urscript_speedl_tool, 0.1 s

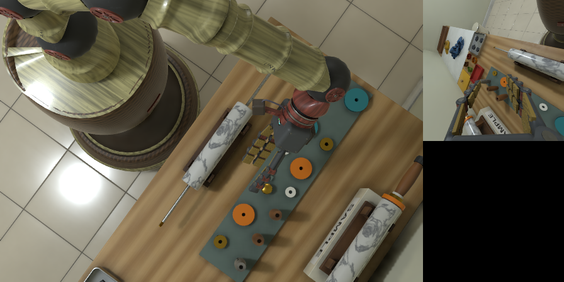R 89 1112 37, -41 72 -57, 1 62 78, 65. Base. Camera 1352, -1 100 9, 100 1 0

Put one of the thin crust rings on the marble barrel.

speedl(in_tool([-0.079, 0.041, -0.009, -0.42, -0.18, 0.58]), a=5)
rq_move(130)
set_base([0.000, 0.000, 0.00])
